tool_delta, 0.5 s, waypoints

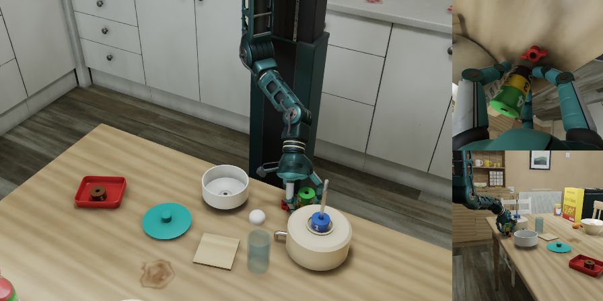R 195 988 985, 18 95 -27, 46 16 87, 50, tips 0 -41 153, 16 9 153, -36 20 153. Camera 1009, -1 63 78, 100 1 0

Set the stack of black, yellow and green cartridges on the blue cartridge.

R500500500500500500473t500513498i494496497m512493498
